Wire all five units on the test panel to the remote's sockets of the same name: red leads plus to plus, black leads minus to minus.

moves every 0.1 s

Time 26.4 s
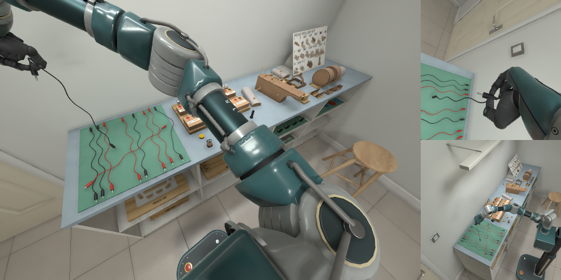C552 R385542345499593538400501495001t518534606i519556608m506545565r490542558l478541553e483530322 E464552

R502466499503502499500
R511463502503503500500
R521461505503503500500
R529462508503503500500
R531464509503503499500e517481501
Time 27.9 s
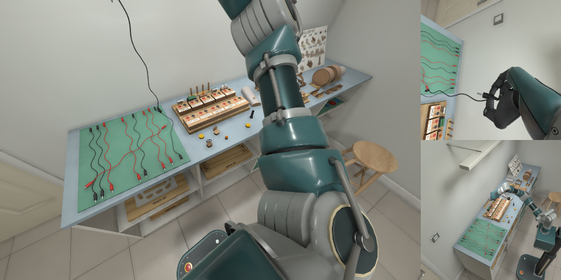C552 R449508366508585552401504510001t518534606i519556608m506545563r490543557l478542552e528519334 E464552

R563500518502502498500
R563500519502503499500i502492496
R563499519502503499500e545511498
R563499519503503499500t501507497i501493496e544510495
R563498518503503499500t501504498i500496497e541511493
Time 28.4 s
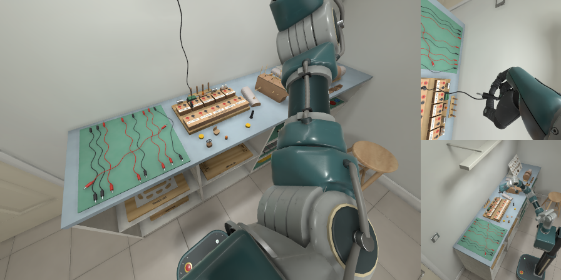C552 R483508377512582555401505515001t518534606i519556608m506545563r490543556l478542551e553526334 E464552

R563499518502503499500i500496498m500500501l501500501e537512492
R562499518502503499500r500500501e534512491
R563499519503503499500m500500502e532511490
R563498519503503499500r500499501e529510489
R563498518503503499500e527509488
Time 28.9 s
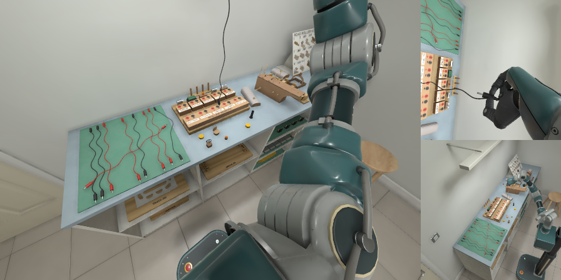C552 R518508388516580558402505520001t518534606i519556608m506545565r490543557l478542552e571532329 E464552

R563499518503503499500
R563499519503503499500
R563499519503502499500
R563499518503503498500l500499501
R563498518503503498500t500505498i501495497m500500499
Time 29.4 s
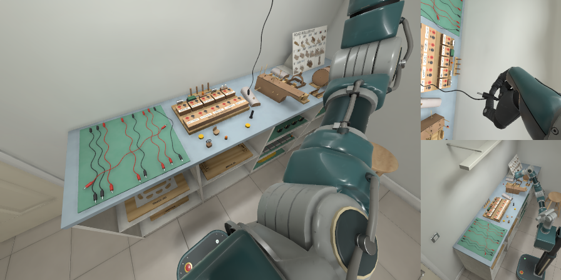C552 R552508399520577561403505525001t518534606i519556608m506545565r490542558l478541552e580535324 E464552

R562500518503503499500i501494497r500501499l500500499
R557510517503503499500t500506497i501493496
R552521515504503499500t501507497m500500499r499501498
R549526515504503499500t501508496i502492495
R549526515503503499500t500506498i501494497l500501500
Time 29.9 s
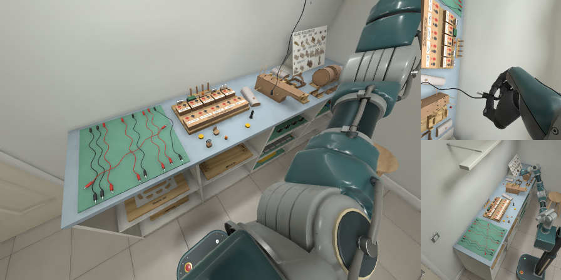C552 R583516409524573564405505530001t518534606i519556608m507545563r490543556l478541551e584537321 E464552

R546527514503503498500t500505498i501495497
R542530513503503499500t500504499i500496498
R531540511503503499500t501505498i501495497
R518549511503503499500t501504498i501496498r500500501l501499501
R507548516503503499500t501505497i501495497
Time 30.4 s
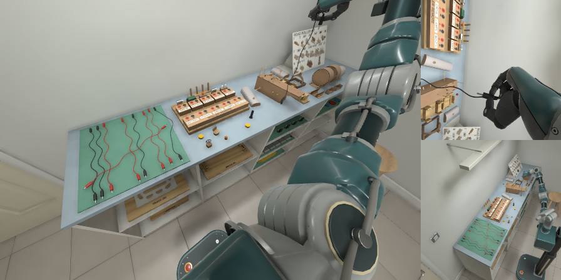C552 R602536418529569566407505535001t518534606i519556608m507545563r489543556l478542551e591545317 E464552

R499542523504502499500t500506497i501494497l501500500
R492539527504502499500r500500499
R489539527503502500500t501507497i502493496
R481541520503502500500t501508496i502492495
R472543512503503500500
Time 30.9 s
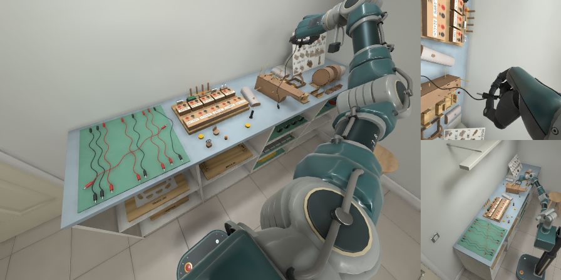C552 R599558431533565568408505540001t518534606i520556608m507545563r490543556l478542551e593551315 E464552

R462539509503503500500
R453533512503502500500
R447530516503502500500
R447530515503502500500t501506497i500494497m500500499
R448531508503502499500t501504498i500496498
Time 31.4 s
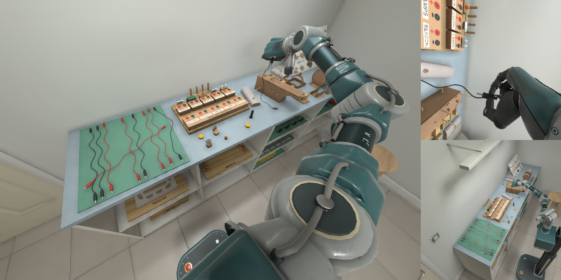C552 R576577440537561570411503545001t518534606i519556608m507545563r490543556l478542551e592555316 E464552

R448533499503502499500m500500501
R448536492503502500500m500500502r500500501l500500501e495503506
R449540489503502500500r500499501e493502508
R454544490503503500500
R461545493503502500500
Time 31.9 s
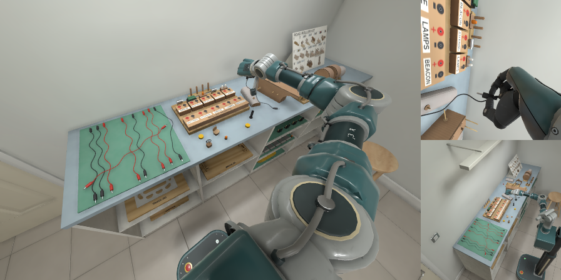C552 R549597438541557571413502549001t518534606i519556608m507545564r490542557l478542552e588557320 E464552

R476530495
hold
hold
Rl501499501
Rm500500501
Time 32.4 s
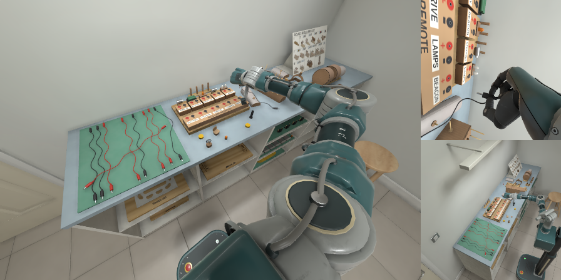C552 R543605437541556572413501549001t518534606i519556608m507545564r490542557l478541552e586560322 E464552

hold
R499499499
hold
hold
R499499498500501500500
